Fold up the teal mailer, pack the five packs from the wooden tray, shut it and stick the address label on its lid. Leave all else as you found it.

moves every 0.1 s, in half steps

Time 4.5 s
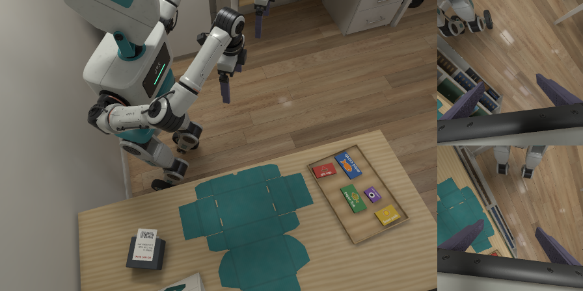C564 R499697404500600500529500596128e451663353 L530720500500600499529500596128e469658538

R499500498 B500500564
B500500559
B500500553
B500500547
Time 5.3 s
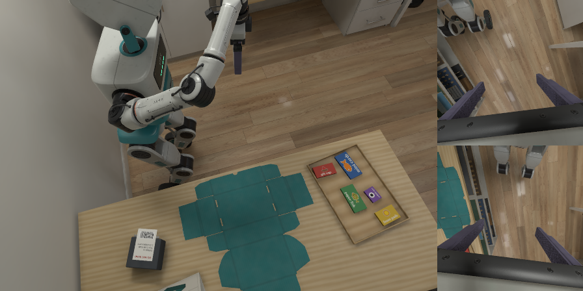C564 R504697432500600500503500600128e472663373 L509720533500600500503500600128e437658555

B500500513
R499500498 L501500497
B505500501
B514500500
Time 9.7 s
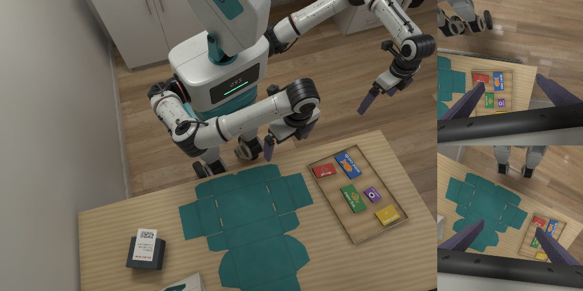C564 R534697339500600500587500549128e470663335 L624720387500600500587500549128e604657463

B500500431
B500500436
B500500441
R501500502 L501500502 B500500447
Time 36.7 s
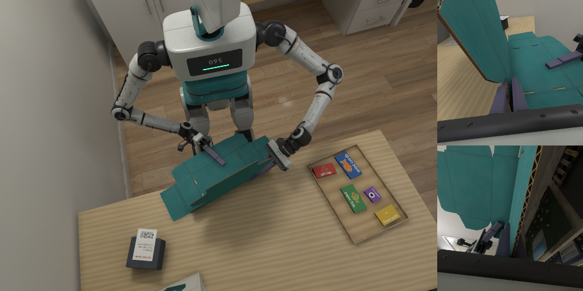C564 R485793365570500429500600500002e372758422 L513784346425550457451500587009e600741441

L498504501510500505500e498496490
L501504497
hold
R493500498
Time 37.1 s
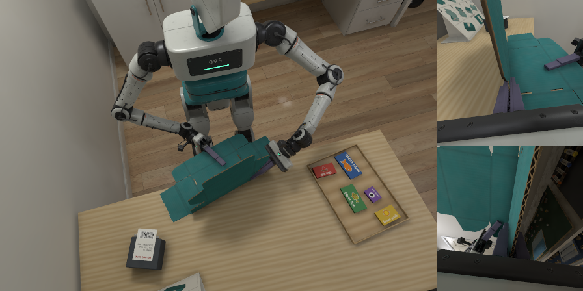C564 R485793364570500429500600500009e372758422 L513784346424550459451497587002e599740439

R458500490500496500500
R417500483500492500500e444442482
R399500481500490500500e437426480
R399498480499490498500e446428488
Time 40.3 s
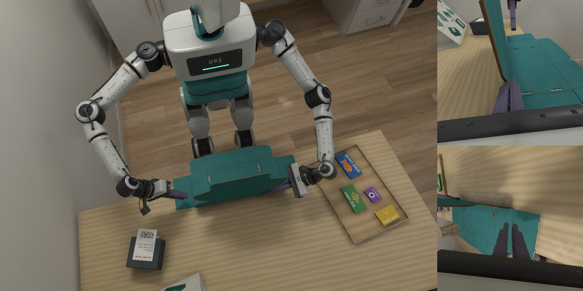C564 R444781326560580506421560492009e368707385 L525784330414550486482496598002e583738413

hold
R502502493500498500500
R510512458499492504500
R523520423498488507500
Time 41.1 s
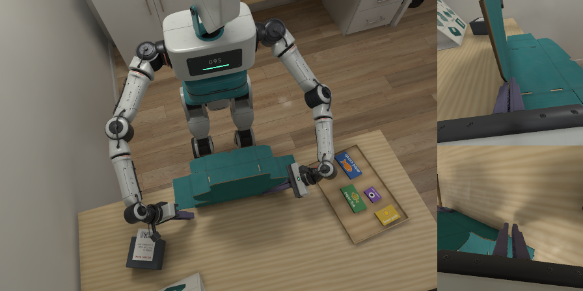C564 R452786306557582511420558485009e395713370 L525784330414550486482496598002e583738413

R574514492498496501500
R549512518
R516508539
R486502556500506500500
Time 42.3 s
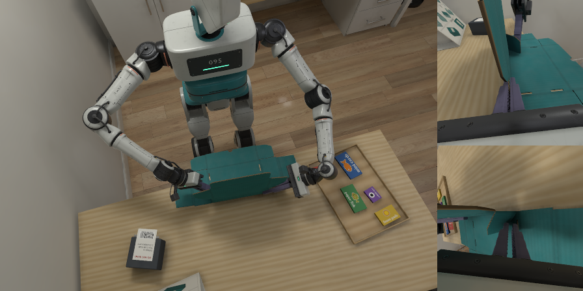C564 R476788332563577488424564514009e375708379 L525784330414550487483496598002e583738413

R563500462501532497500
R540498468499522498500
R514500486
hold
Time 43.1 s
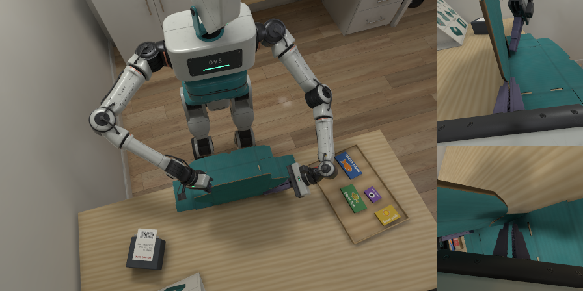C564 R482788327561577481427564522009e383704374 L525784330414550485481496598002e583738414

R444500538500468500500
R424502532501462502500 L496504501
R425500517501464504500
R429492522501474502500
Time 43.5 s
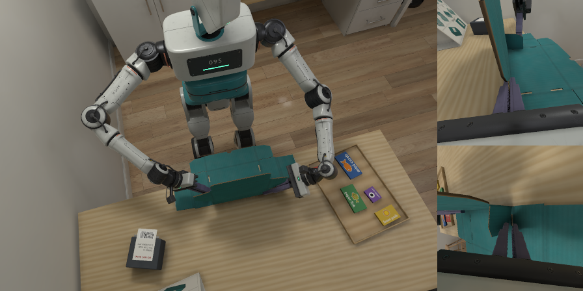C564 R467788333563578497422563503009e373709381 L525784330414550486482496598002e583738413

R435484537501486497500
R448480562501502491500
R465482585500514487500
R485488599498518484500
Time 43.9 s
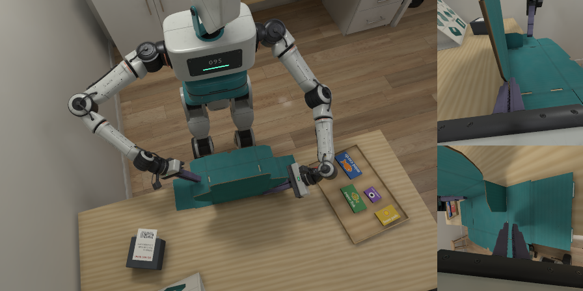C564 R457784348568573494427568505009e359708394 L525784330414550486482496598002e583738413

R499494603498518482500
R506500604499518481500
R511502598498516482500
R509502578499512485500
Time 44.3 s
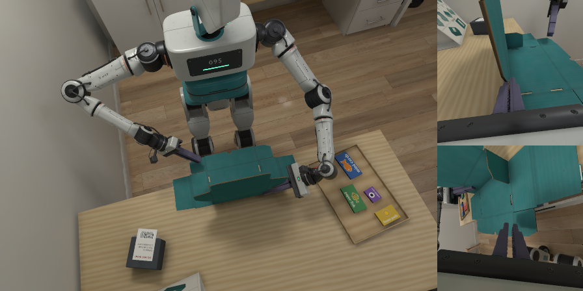C564 R458784370576563483438577512009e348707411 L525784330414550486482496598002e583738413

R508502557500508489500
R506502547499508492500
R508504544499508492500
R509508535499506492500
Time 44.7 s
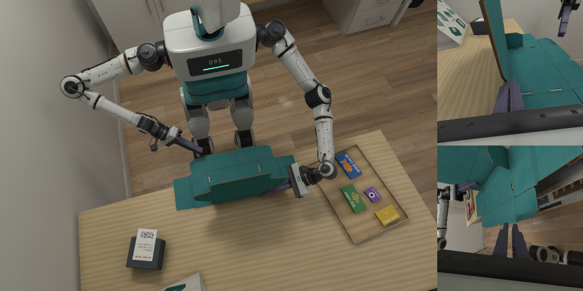C564 R459784379578559478443581515009e346707418 L525784330414550486482496598002e583738413

R510516522498504494500
R513524512499502496500
R514528510499504496500
R514528508499504496500
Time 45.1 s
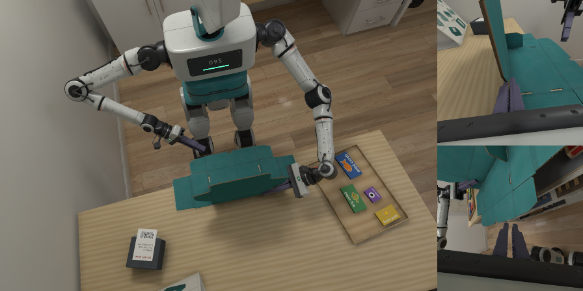C564 R462789383580555475447584516009e346713419 L525784330414550486482496598002e583738413

R512530509499504496500
R515530505498504494500
R529544492500506494500
R544554475500506494500e533592509
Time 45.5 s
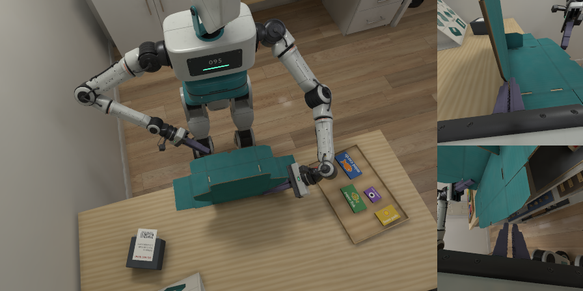C564 R467797382581551472452586517009e348725422 L525784330414550486482496598002e583738413

R549520459499504498500e533568490
R543472454500502506500e523530470
R536434465503500514500e516506462
R537412474506500517500e519500453
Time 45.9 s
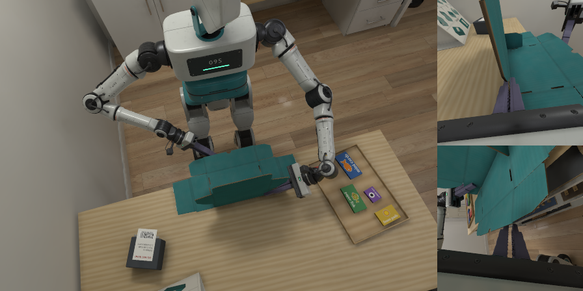C564 R475791375578557472447582520008e354734418 L527784329415550484480497598002e584738414

R543416461508500521500
R550434439508500523500
R550464422510500526500
R547488413508498527500
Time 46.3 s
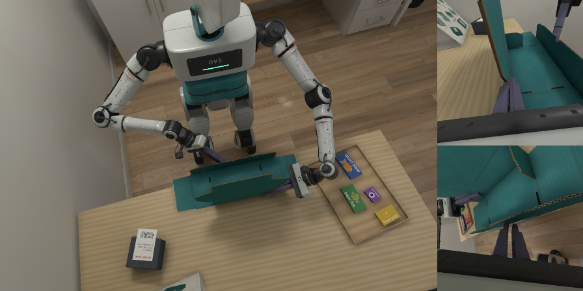C564 R485780362566572476433570525008e366738401 L526784329415550485481497598002e583738413

R534516417508498523500
R519534431506500517500e558500449
R506528457
R501514480
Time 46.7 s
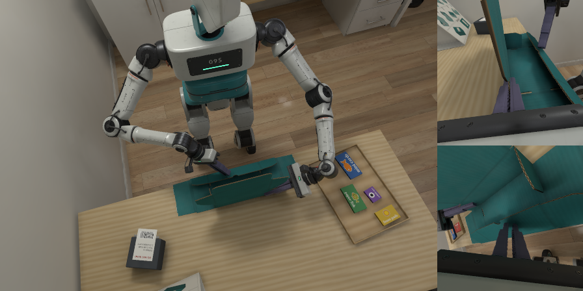C564 R489783351558579481426562527009e379738389 L526784329415550483479498598002e584738414

hold
hold
hold
hold
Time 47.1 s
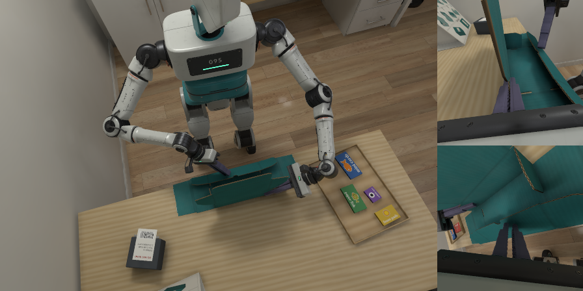C564 R489783351558579480426562527009e379738389 L526784329415550483479498598002e584738414

hold
hold
hold
hold
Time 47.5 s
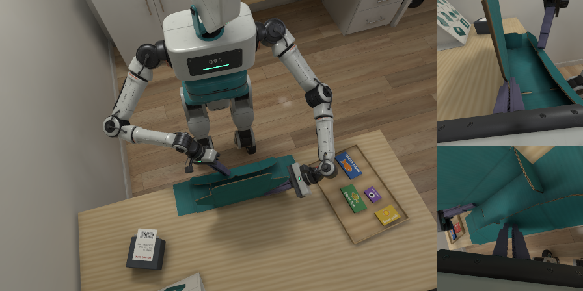C564 R489783351558579480426562527009e379739389 L526784329415550483479498598002e584738414

hold
hold
hold
hold
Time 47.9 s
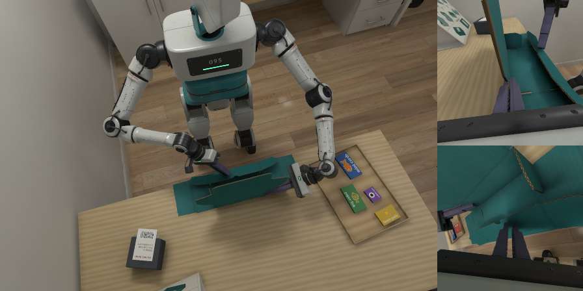C564 R489784351558579480426562527009e379739389 L526784329415550483479498598002e584738414

hold
hold
hold
hold
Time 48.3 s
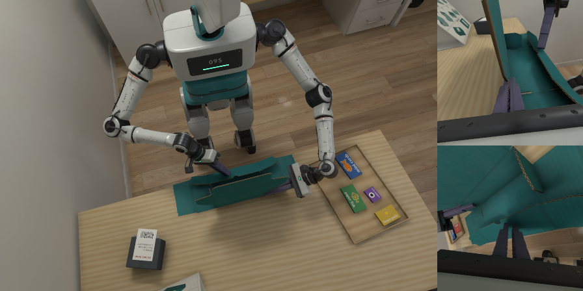C564 R489784351558579480426562527009e379739389 L526784329415550483479498598002e584738414

hold
hold
hold
R479486525495500491500
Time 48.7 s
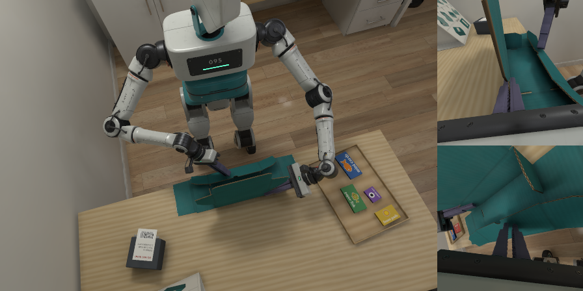C564 R488783351559578480427562527009e379739389 L526784329415550483479498598002e584738414

R459468558491502482500
R437478572491502480500
R427496569492500477500
R418514560494494483500
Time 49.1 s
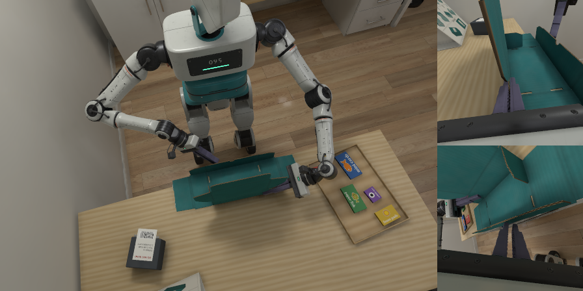C564 R474780365570567475437574523009e359733405 L525784330414550486482496598002e583738413

R416524550497490492500
R426524529503484508500
R438516510506478521500
R446514498508474527500
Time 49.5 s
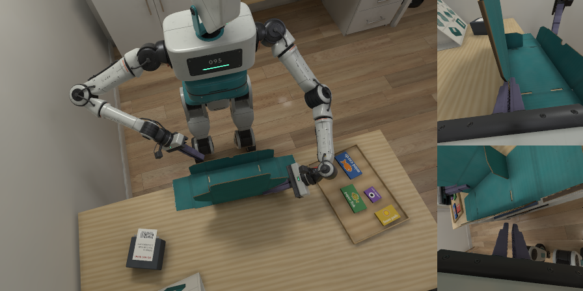C564 R459784370567573485429569515009e349719415 L525784330414550486482496598002e583738413

R448520491508474527500
R456526467504472522500
R465528440501470515500
R489508423502472506500e540528441
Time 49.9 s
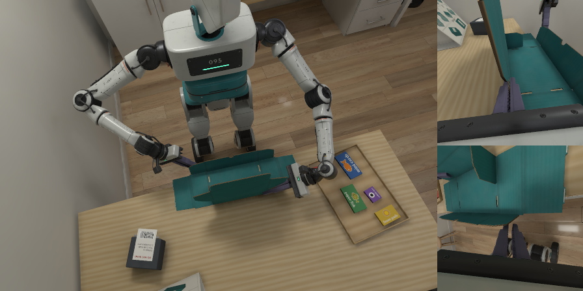C564 R450789361558581500419558501009e352721409 L525784330414550486482496598002e583738413

R515486418502474499500
R549476429501474496500
R575480449499476492500
R587490481498478490500
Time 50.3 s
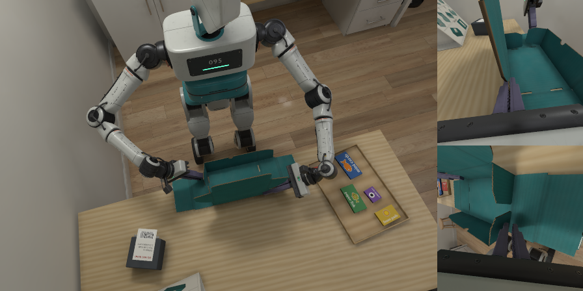C564 R462785348561578513423562486009e366728394 L525784330414549485481496598002e583738414

R588500513499480492500
R577508542501482496500
R558516560499484498500
R531512544499490498500
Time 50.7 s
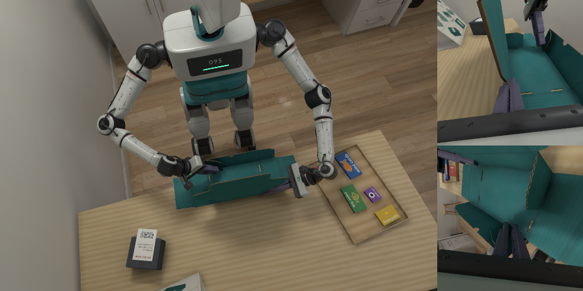C564 R477787358561577521428564475009e375733388 L525784330414550487483496598002e583738413

R510506516500496500500
hold
hold
R473492467500510500521
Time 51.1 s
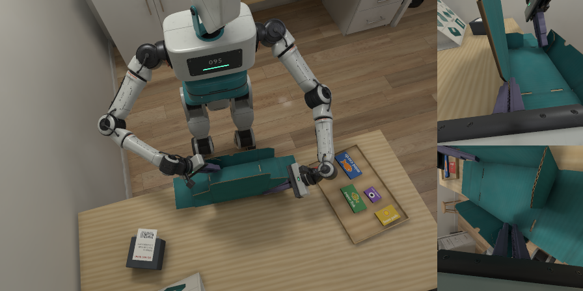C564 R477787357561577521427564475009e376734388 L525784330414550487483496598002e583738413

R447484436498516501500 L497504499
R430480432492514503500 L493504498500494500500
R427482446488508507500 L488504496500490500500
R434480454476504511500 L485504495499488498500
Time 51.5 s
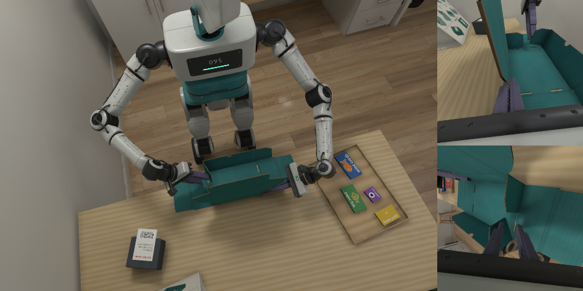C564 R462783344560580510423560478030e370729390 L523784329415550483478496598002e584739415

R444476459469500514500 L483504494499488498500
R449472461466498512500 L483504494500486500500
R452474462466496512500 L483504494500486500500
R464476464466498512500 L481504494499488498500
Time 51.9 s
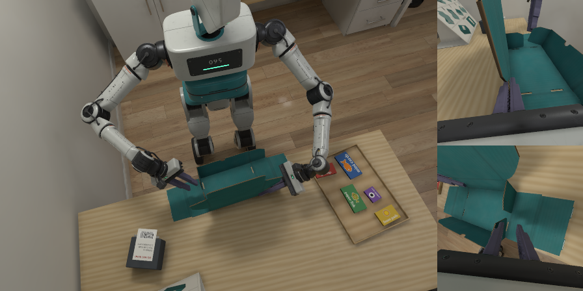C564 R451777335552585489419545462030e363723394 L520784328417550475469496595002e586740418

R479476465466500512500 L481504494499488498500
R491478469468500512500 L483504494499486498500
R498480471467502510500 L481504494500486500500
R500480470466502511500 L481504494500488500500
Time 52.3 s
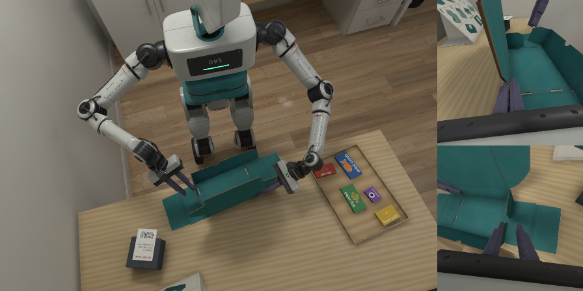C564 R449772329545583467416527454030e360721396 L516784327419550468461496592002e587742421

R500480470466502511500 L482504496499488498500
R500480470466502511500 L483504495499488498500
R502482470466500511500 L483504495500488500500
R503494467467500510500 L481504494500488500500
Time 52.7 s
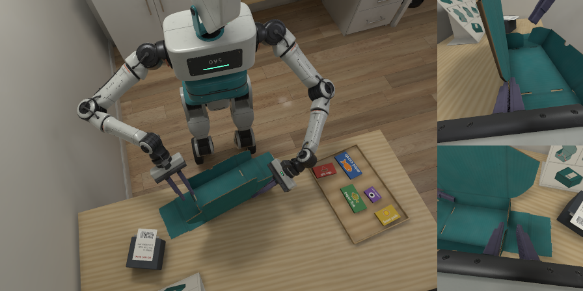C564 R450768322538575446414508450030e360721397 L513784326423550461453496588002e589742423

R504512464468500505500 L479504495499488498500
R508544463474496499500 L482504496500490500500
R511574466483494494500e506534511 L487504498500492500500
R509586473487496494500e512538509
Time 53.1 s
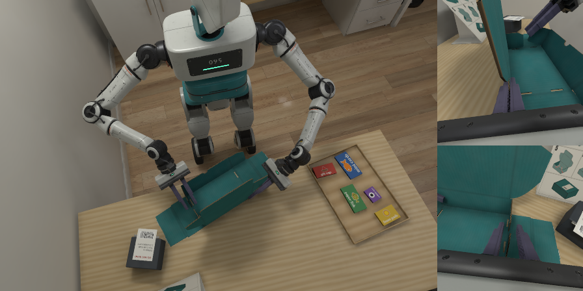C564 R452779315540565435415500447030e361727399 L509784325426550456447496585002e589742424

R510580479489498493500
R519556472493500494500
R528528455497502497500
R532506448
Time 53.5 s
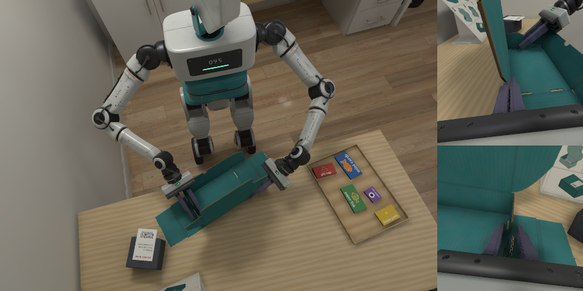C564 R457788307543560432415500447030e367735397 L509784326425550456447496585002e589742424

R528494455
R518500472 L497504499
hold
hold
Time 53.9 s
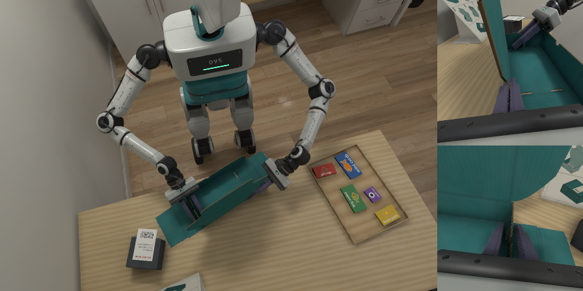C564 R460788302542561433415500447030e372736393 L509784325426550456447496585002e589742424

hold
R500500500498500501470
hold
hold
